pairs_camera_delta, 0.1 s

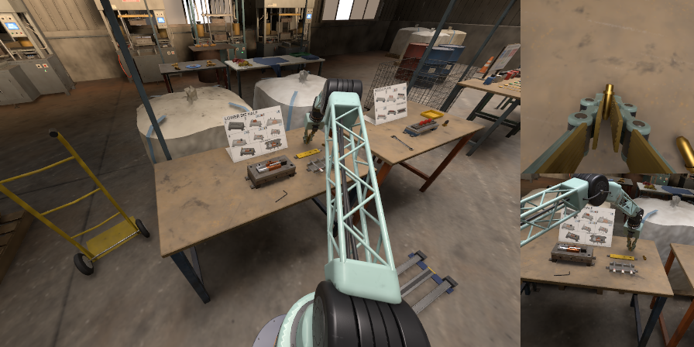R 352 -249 1401, -2 47 88, 100 -3 4, 11. Base. Camera 775, 0 -75 -67

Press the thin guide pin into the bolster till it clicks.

position x=+0 y=+0 z=+0 grip=-11
